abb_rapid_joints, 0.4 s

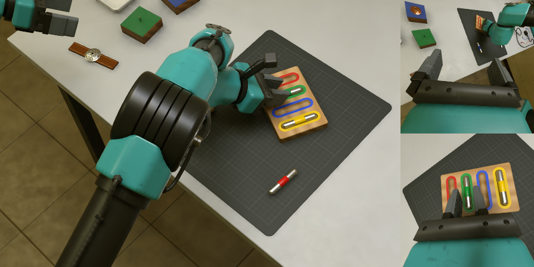R joints -6 62 74 80 -50 116, 804 -211 42, 62 -51 -59, -64 -77 0, 26. L joints 3 31 99 69 32 83, 664 171 229, 55 -68 -49, -63 -72 30, 94. Camera 93 -610 1166, 41 36 -84, 52 -84 -11
T_ROB_R: MoveAbsJ [-6.5,62.0,73.9,80.3,-49.6,115.7], vmax, fine, tool0;
T_ROB_R: g_MoveTo 25.6;
T_ROB_L: MoveAbsJ [2.8,31.2,99.3,69.2,32.0,83.2], vmax, fine, tool0;
T_ROB_L: g_MoveTo 94.0;

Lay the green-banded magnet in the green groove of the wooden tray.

T_ROB_R: MoveAbsJ [-8.7,56.5,77.1,83.9,-50.8,112.5], vmax, fine, tool0;
